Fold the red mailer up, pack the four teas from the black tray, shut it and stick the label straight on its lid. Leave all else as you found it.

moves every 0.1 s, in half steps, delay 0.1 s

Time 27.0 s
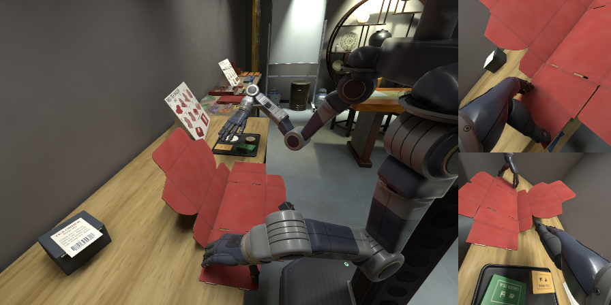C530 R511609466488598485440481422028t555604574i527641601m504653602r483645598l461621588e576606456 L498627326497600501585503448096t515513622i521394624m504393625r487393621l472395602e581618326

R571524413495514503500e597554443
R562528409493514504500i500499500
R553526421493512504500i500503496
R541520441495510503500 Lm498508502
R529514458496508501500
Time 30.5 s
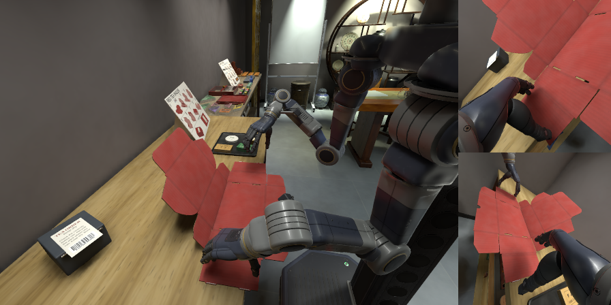C530 R528606443482597482431474432096t515487623i521605625m504606625r487607622l472605602e600610435 L498620326499600501586501449096t518511623i521394624m502403627r487393621l472395602e581611326

R502458500e500458500 L502458500t498501500m501492498e498458500
R500460500e500458500 L502458500e500458500
R502460500e502458500 L502458500e500458500
R502460500e502458500 L502460500e500458500
R502462500e501460498 L502464500e504458499
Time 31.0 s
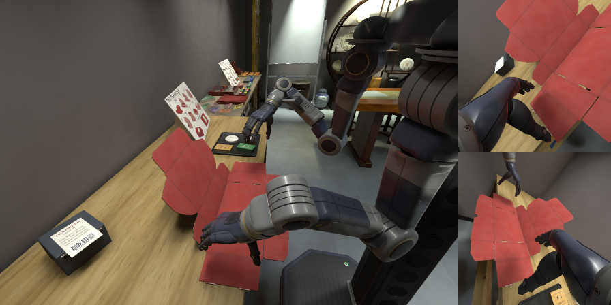C530 R528594443482597482431474432096t515487623i521605625m504606625r487607622l472605602e600599435 L498608326499600501586501449096t515512623i521394624m504393625r487393621l472395602e581599327

R502472500e506462492 L502472500e508460500
R502488500e505478495 Le506476501
hold
L502500500
hold
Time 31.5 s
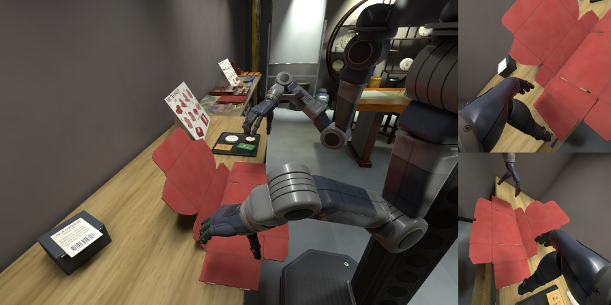C530 R528590443482597482431474432096t515487623i521605625m504606625r487607622l472605602e601591434 L498604326499600501586501449096t515512623i521394624m504393625r487393621l472395602e582592327

hold
hold
hold
hold
hold
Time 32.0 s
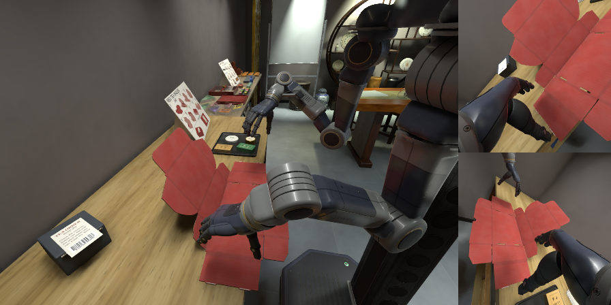C530 R528590443482597482431474432096t515487623i521605625m504606625r487607622l472605602e601591435 L498603326499600501586501449096t515512623i521394624m504393625r487393621l472395602e582592327

hold
hold
hold
hold
hold
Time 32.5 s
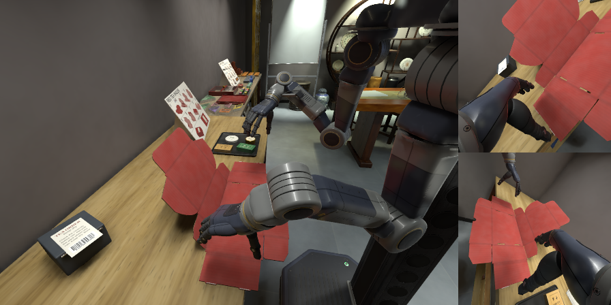C530 R528590443482597482431474432096t515487623i521605625m504606625r487607622l472605602e601591435 L498603326499600501586501449096t515512623i521394624m504393625r487393621l472395602e582592327

hold
hold
hold
hold
hold
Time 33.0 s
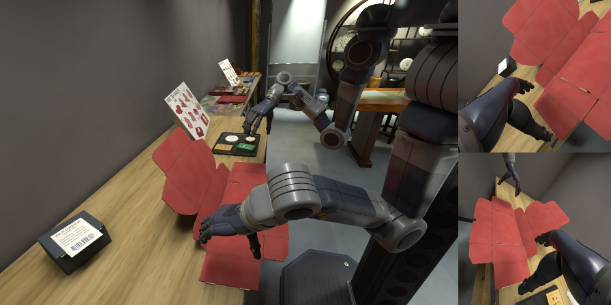C530 R528590443482597482431474432096t515487623i521605625m504606625r487607622l472605602e601591435 L498603326499600501586501449096t515512623i521394624m504393625r487393621l472395602e582592327

hold
hold
hold
hold
hold
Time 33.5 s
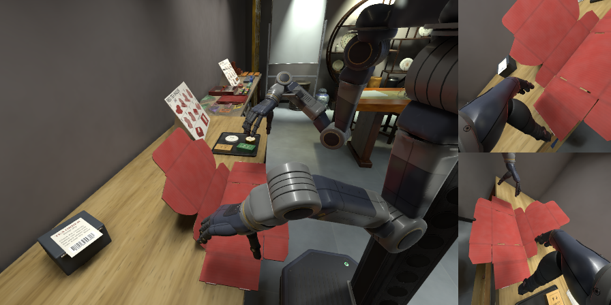C530 R528590443482597482431474432096t515487623i521605625m504606625r487607622l472605602e601591435 L498603326499600501586501449096t515512623i521394624m504393625r487393621l472395602e582592327

hold
hold
hold
hold
hold
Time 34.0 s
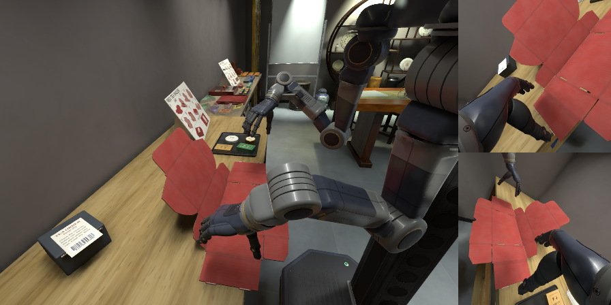C530 R528590443482597482431474432096t515487623i521605625m504606625r487607622l472605602e601591435 L498603326499600501586501449096t515512623i521394624m504393625r487393621l472395602e582592327

hold
hold
hold
hold
hold
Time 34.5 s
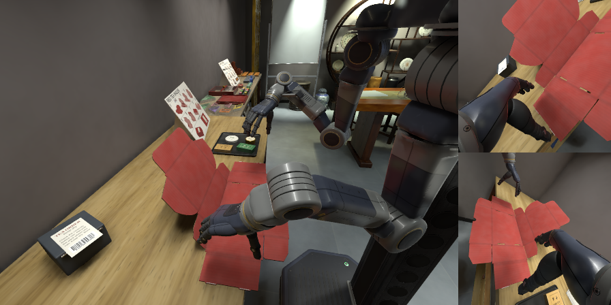C530 R528590443482597482431474432096t515487623i521605625m504606625r487607622l472605602e601591435 L498603326499600501586501449096t515512623i521394624m504393625r487393621l472395602e582592327

hold
R493508498501510496500 L487510507497492495500
R483518496503520489500 L470524513492484485500
R469528493506532482500 L455538519491478480500
R459536492509540477500 L450544523488476478500
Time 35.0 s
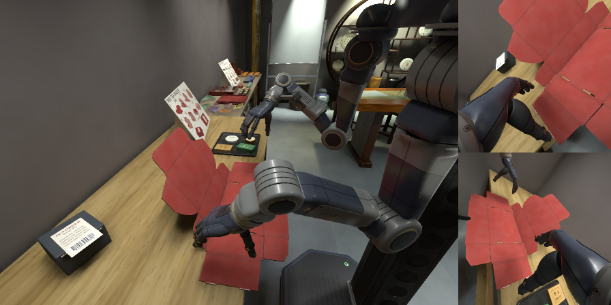C530 R525593443486598485423480440096t515487623i521605625m504606625r487607622l472605602e601591434 L494607327507600497590493456096t515512623i521394624m504393625r487393621l472395602e579592326

R452542489512548472500 L462544520489480482500
R448546490512554472500 L478540512493486489500
R448548490512554472500 L493540504
R450546490512552472500 L502540501
R459542492510546475500 L506538501500500500500
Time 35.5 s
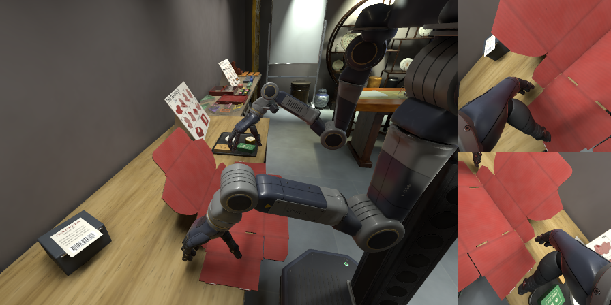C530 R511607440511599497402511485096t515487623i521605625m504606625r487607622l472605602e596591436 L487620331520598493593479469096t515512623i521394624m504393625r487393621l472395602e572591326

R468538495510538481500 L508532498
R481538497506522490500 L514518497
R493536498503508497500 L522506497
R502540500 L520504497
R504542499500500500500 L512504497m501504502
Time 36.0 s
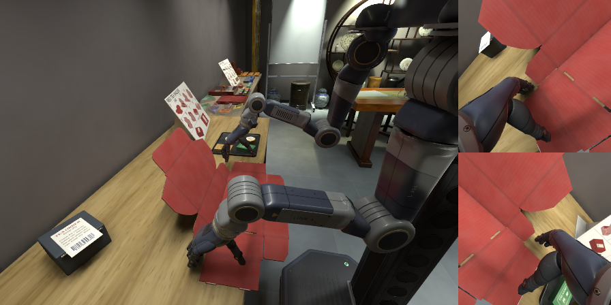C530 R507617439521598499402521504096t515487623i521605625m504606625r487607622l472605602e593590436 L490624331518598493593480469096t515512623i521394624m503390624r487393621l472395602e577592326

R506540499
R508534498 Lm501505502
R514522499 Lm501505502
R522508497 Lm500506501
R524504496 L508506498501502496500m500506501
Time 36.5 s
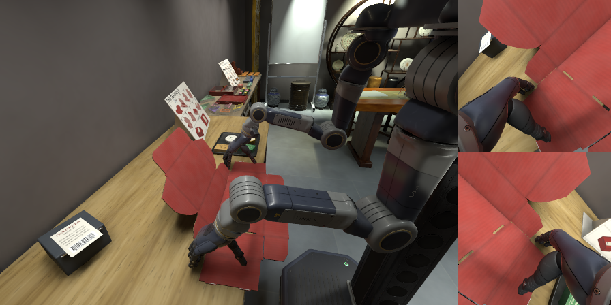C530 R508624439520598499402520504096t515487623i521605625m504608624r487607622l472605602e597591434 L490624330518598493593481469096t515512623i521394624m504391625r487393621l472395602e577592326

R519504495500502498500m500497501
R519504495500504498500 L508504498499502496500
R522502497m500496502 L510504500499504496500m500505502
R522502497499504496500m500495502 L510504500499504496500
R518500498 L510502500
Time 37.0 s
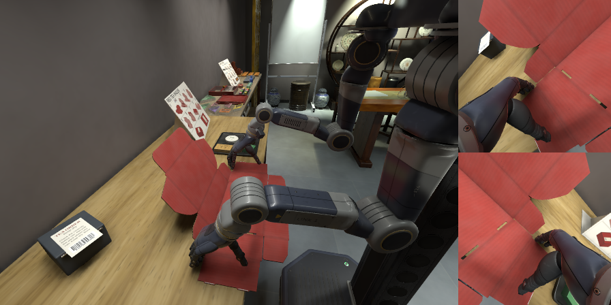C530 R513624438519598499402519506096t515487623i521605625m504609625r487607622l472605602e602592432 L490624330518598493592481467096t515512623i521394624m503393625r487393621l472395602e578592326

R510484498m500495501 L506488501499502496500m501505501
R504466499t500507502i500496501m500493501r500496500l500497502 L502470501t500491501i500507501m501507500r500505500l500503502
R497456497500498500500i500495501m500496500r500495500 L502456501t500483501i500515501m500510499r500512500l501509505
R498460490499492502500m500497499r500495500 L512458505502504501500t500484501i500514501m500510499r500512500
R502472473499478506500t500504501i500504499m500502499r500497500l501497501 L538468511507512511500t500494501i500511500m500511500r500512500l500509504
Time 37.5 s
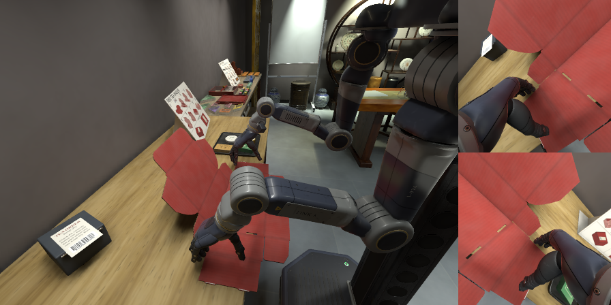C530 R514617437519598499402519505090t515494625i521596627m504600626r487602622l472602604e600591433 L492617331518598493592480465075t515497624i521408626m504406625r488404621l473403606e576592326

R506486457500462510500t500513502i500501500m500499500 L566480517513520519500t500496500i500504500m500505500r500505500l500508503
R511492444499448513500t499500500i500504499m500499500 L592486523517528527500t500497500i500503500m500505500r500505500l500502501
R513496435498442515500t500508501i500499500m500496500 L607488525520532530500t500491500i500502500m500501500r500503500l500503501
R510498432498440517500t500516501i500493501m500494500 L603490526519532528500t500499500i500501500m500502500
R508498430498438517500t500495498i500501499m499500500 L588492522516528525500t500492500i500504500m500503500
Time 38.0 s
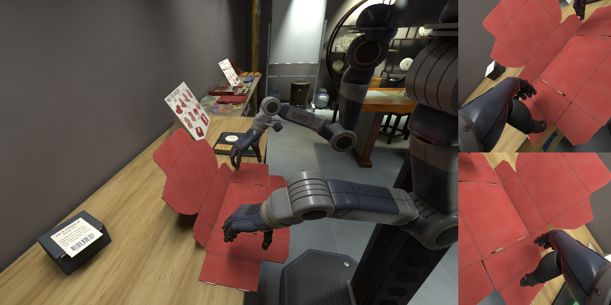C530 R515614424508600504407509464081t515502626i521598626m504598625r487600622l473599605e604592431 L512613337497600504583505444062t515490625i521414626m504412626r488412621l472410609e601590327

R503502429498438515500t500488498i500503499m500502500 L566494517513520519500t500503500i500499500m500501500
R497508429499438513500 L546496511509514512500i500499500
R488512427500438510500 L526500504504508507500
R481514424501438506500
R480516429503442503500 L502500500
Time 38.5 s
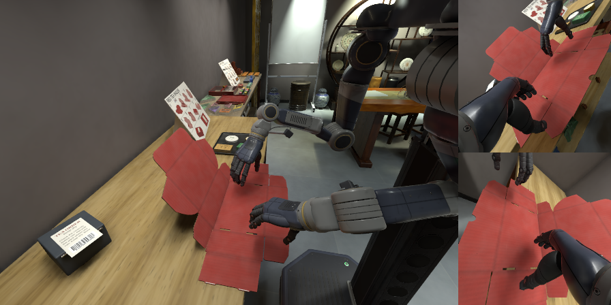C530 R514616404494600504442500418090t515494625i521599626m504599625r487600622l473599605e602592432 L524612341484598514572521434064t515492625i521414626m504414626r488413621l472411609e623580329

R480516435501448504500
R486512450501458504500
R491506465501472504500
R498502482499486502500
hold
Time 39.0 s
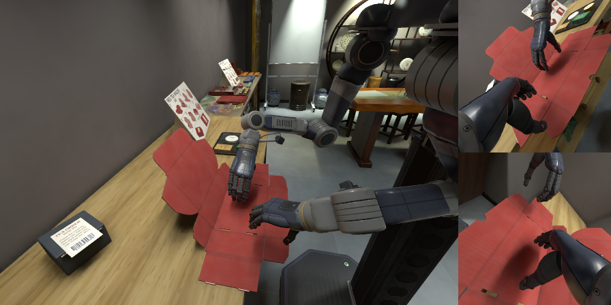C530 R509620390490599502479500402090t515494625i521599626m504599625r487600622l473599605e587589436 L524612341484598514572521434064t515493625i521414626m504414626r488413621l472411609e623580329

hold
R500500502500500500500
hold
R502502500 L505500503
R502512500 L518502514505508505500
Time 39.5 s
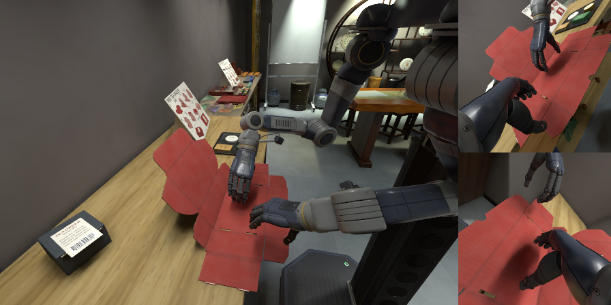C530 R509620390490599502479500402090t515494625i521599626m504599625r487600622l473599605e587589436 L524612341484598514572521434064t515493625i521414626m504414626r488413621l472411609e623580329

R500524500 L534502529513518509500
R500528500 L554504542518526514500
R500530500 L564510552521530518500
R500530500 L556526550521526518500
R500526500 L537542542520516516500
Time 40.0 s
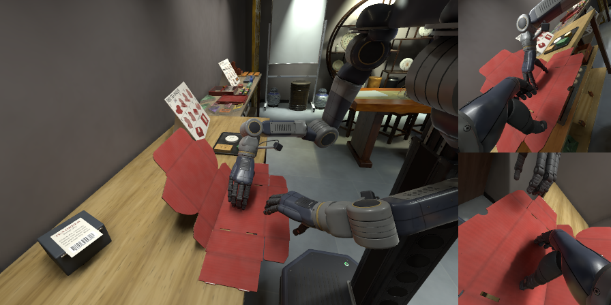C530 R508627390490599502479499402090t515494625i521599626m504599625r487600622l473599605e588589436 L536613352478592531554538425064t515493625i521414626m504414626r488413621l472411609e632573328

R500524500 L520558532517508512500
Rt500501500i500500499 L506564525515502509500
Rm499502500 L494550518510500506500
Rt500502500 L484532512505500503500
Ri500501500 L474516511
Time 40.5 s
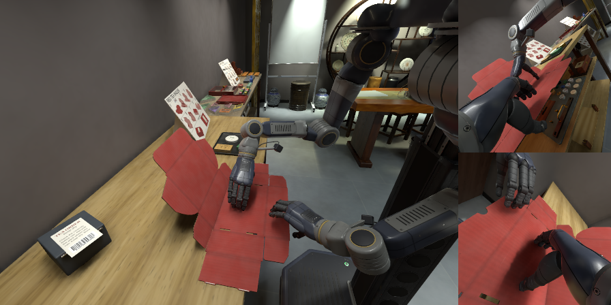C530 R508627389489599501479498402091t515492624i521599625m504598625r487600622l473599605e588589436 L539627359471585544546552429064t515493625i521414626m504414626r488413621l472411609e634572328

Rt500503500 L467502510t500498500i500502500m500502500r500502500l500502500
Rt500504500m499503500 L477482506t500494500
L488464501498500499500t500498500i500502500m500503500r500503500l500503500
Rt500504501 L486450501495498495500t499494500i500502500r500506500l500505500
Rt500505501 L478446501490492492500t499483498i500508499m500504499
